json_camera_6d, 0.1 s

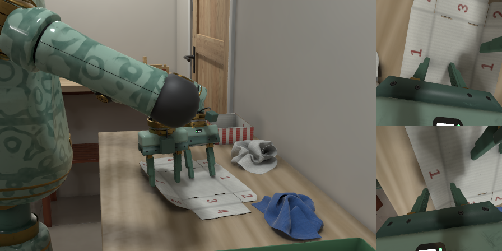R -57 129 1137, 3 97 26, 94 -11 31, 52. L 35 123 1232, 13 98 -16, -95 8 -31, 47. Base. Camera 443, 1 -97 -25
{"right": {"position": [-0.057, 0.129, 1.137], "rotation": [-0.332, -0.234, 0.914, 0.943, -0.115, 0.314], "gripper": 0.052}, "left": {"position": [0.035, 0.123, 1.232], "rotation": [0.292, -0.196, -0.936, -0.947, 0.078, -0.312], "gripper": 0.047}, "base": [0.000, 0.000, 0.000]}

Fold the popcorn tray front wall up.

{"right": {"position": [-0.044, 0.116, 1.138], "rotation": [-0.329, -0.237, 0.914, 0.944, -0.124, 0.307], "gripper": 0.051}, "left": {"position": [0.034, 0.135, 1.233], "rotation": [0.292, -0.189, -0.938, -0.948, 0.076, -0.310], "gripper": 0.047}, "base": [0.000, 0.000, 0.000]}
